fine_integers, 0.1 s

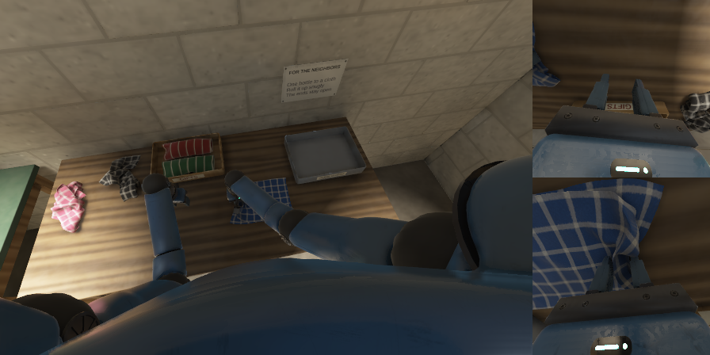R 479 31 14, 0 0 -100, 0 100 0, 32. L 482 271 117, 14 0 -99, 17 99 2, 43. Base. Camera 93 -12 928, 47 -9 -88, -19 -98 0
47868,3075,1384,-14,31380,-56,3219,48166,27111,11685,2577,29940,129,4261,0,0,0

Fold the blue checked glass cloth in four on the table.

47736,2626,1058,-9,31414,-60,2965,48242,27092,11644,2577,29946,131,4261,15,10,0
